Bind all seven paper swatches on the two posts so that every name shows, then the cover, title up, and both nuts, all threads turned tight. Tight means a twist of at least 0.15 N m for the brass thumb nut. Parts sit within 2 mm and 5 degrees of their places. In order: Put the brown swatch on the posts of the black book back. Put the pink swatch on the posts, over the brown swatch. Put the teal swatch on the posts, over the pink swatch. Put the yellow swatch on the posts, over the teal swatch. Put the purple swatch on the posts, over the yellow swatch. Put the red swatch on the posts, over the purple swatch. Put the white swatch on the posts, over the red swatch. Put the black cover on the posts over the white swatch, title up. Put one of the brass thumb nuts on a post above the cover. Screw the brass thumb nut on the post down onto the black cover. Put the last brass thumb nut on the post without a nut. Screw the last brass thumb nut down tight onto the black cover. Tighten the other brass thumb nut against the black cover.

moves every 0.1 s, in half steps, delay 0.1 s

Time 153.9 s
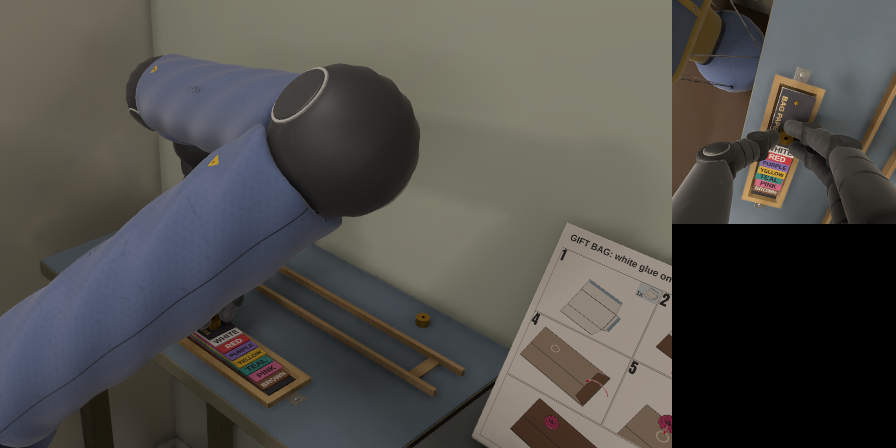C529 R464680513500600500550500586009t500482676i515510677m485518678e505569414

Ri500504500
Rt500499500i500504501m500503500
Rm500500501
R498496499501480498500t500501500i500501500m500499500
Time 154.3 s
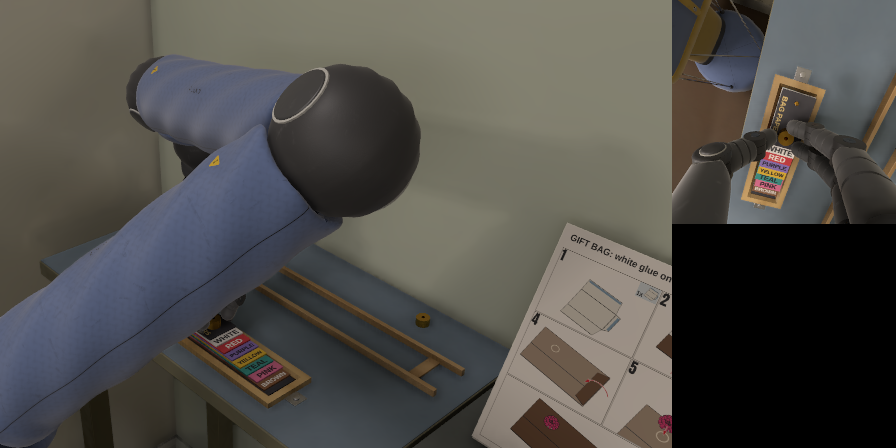C529 R464681513500600500550500587015t500480676i515514678m485521678e505569414

R498496499501442498500m500498500e496496492
R498496499500414500500
R498496499498404499500i500505500e494494492
R500496500498404499500t500499500i500505501
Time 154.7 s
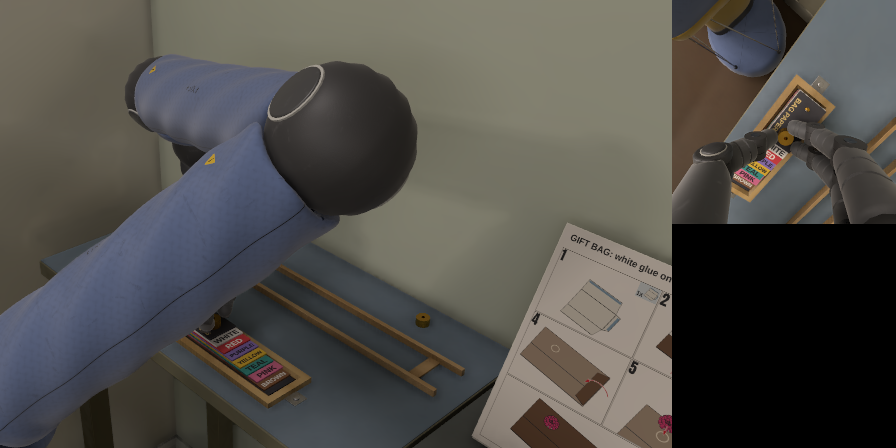C529 R464680513500600500499500600014t500480676i515514677m485520678e504568413

R500496500498402499500i500505501e494492494
R502496501498404499500
R502496501498404499500e496494494
R500498500500404500500e494494492
